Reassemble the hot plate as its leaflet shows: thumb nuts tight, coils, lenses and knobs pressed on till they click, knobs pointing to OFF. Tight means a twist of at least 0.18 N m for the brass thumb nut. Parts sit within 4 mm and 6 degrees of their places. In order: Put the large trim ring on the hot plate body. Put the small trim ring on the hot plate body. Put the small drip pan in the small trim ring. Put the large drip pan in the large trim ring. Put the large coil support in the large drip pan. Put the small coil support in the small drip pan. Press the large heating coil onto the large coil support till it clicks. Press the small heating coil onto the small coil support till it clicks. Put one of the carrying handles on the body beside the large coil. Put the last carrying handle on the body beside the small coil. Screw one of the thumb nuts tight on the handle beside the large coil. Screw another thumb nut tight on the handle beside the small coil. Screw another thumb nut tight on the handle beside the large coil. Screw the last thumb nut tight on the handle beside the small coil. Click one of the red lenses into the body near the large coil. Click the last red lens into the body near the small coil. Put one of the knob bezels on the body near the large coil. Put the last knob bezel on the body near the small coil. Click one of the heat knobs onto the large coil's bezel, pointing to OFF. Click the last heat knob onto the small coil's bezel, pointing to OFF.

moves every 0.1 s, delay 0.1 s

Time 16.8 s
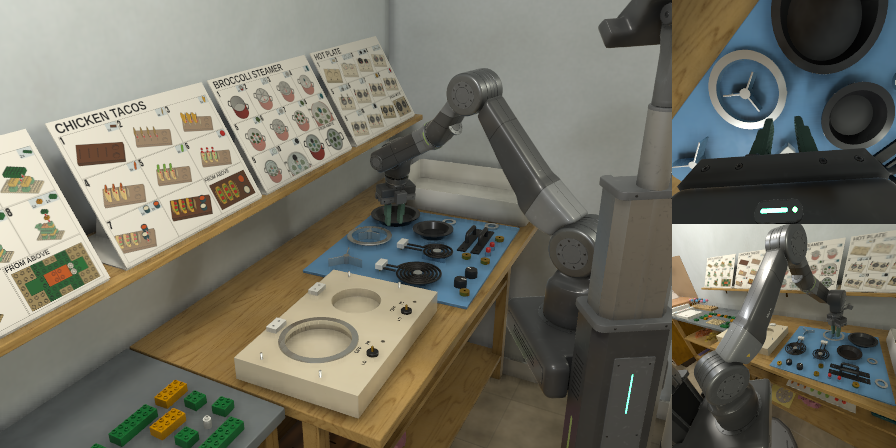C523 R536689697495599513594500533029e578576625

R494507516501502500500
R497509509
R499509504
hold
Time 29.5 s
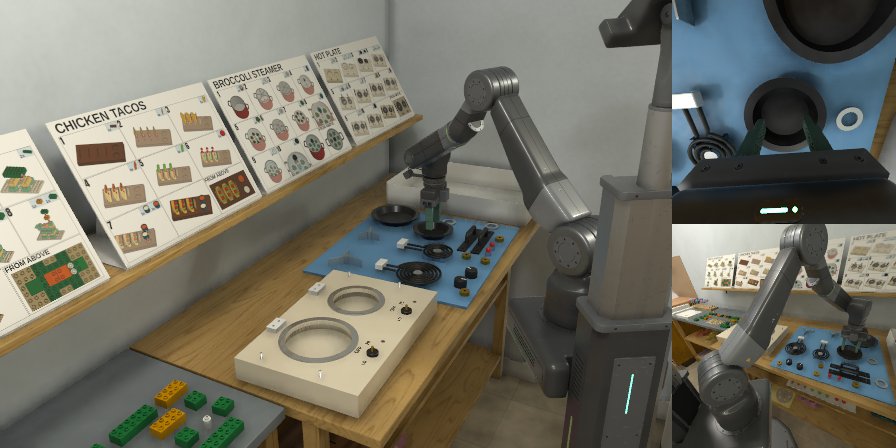C523 R568695703500600500547500588053e591577636

R501509499501500500518
R501505499
R501503499
hold
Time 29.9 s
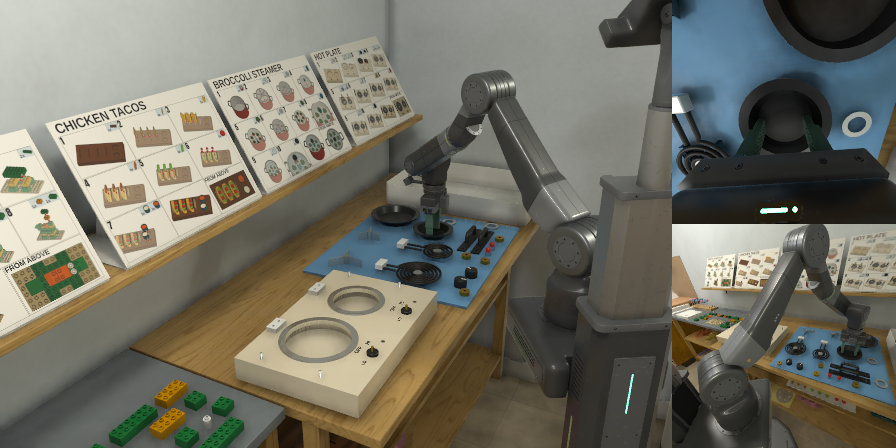C523 R568700702500600500547499588053e589579637

hold
hold
hold
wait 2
R501490499
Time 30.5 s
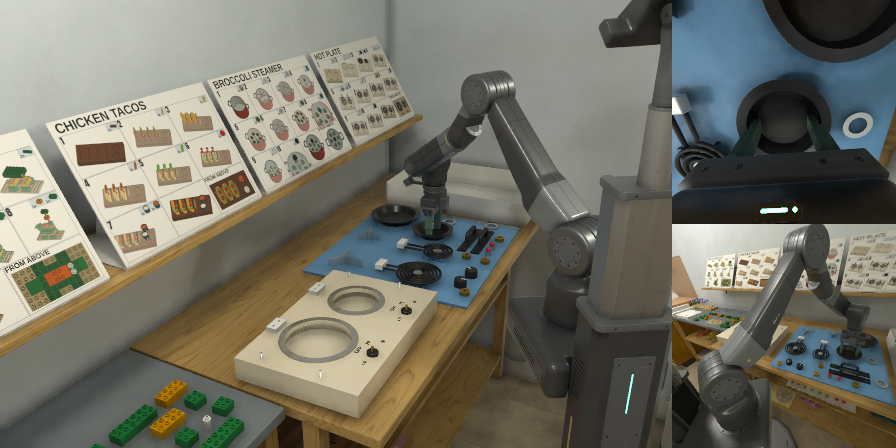C523 R568700702500600500547499588065e589579637

R500481498
R496475492
R492475483
R483477468
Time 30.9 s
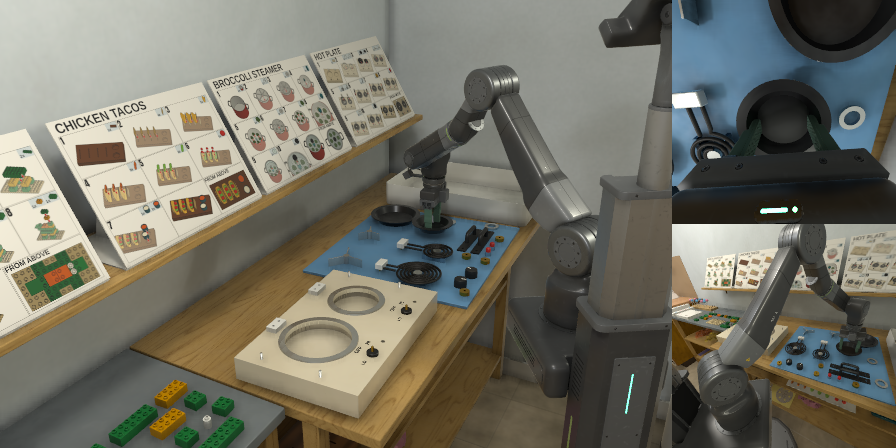C523 R567693700500600501547499588065e591575634

R476482455
R472488448
R472492447
R472493446
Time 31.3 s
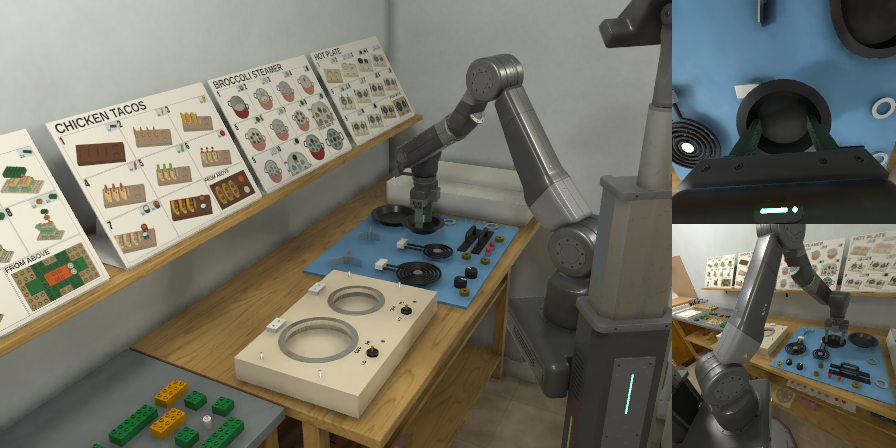C523 R556686681500600501547499588065e589567621

R471492446499500501500
R471492446
R472492446
R471493446
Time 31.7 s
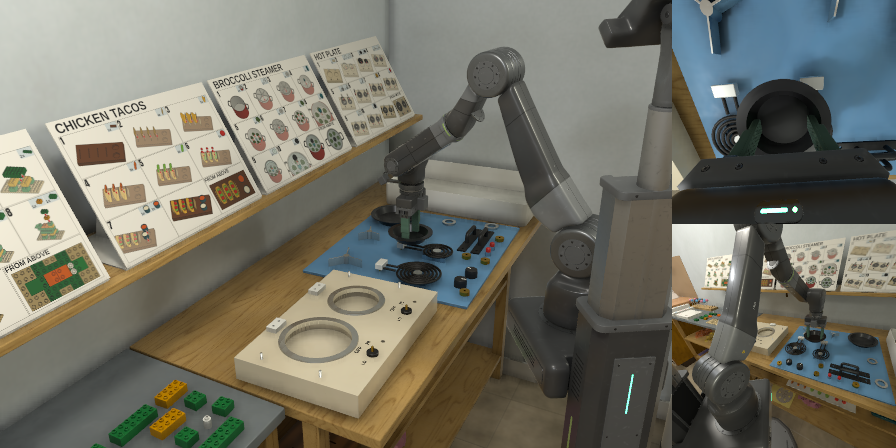C523 R544683658500600500547500588065e586561607

R471493447
R471493447
R471492447
R471493447
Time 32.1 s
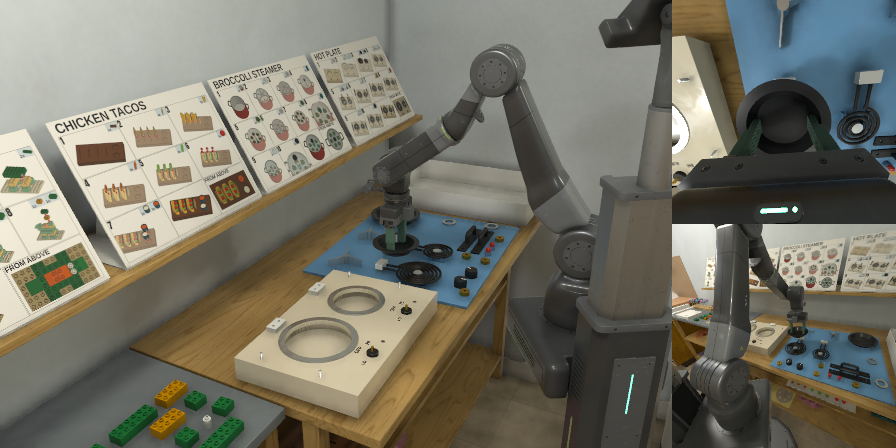C523 R532681635500600501547499588065e584558594

R471493447
R471493447
R471493447
R473494450
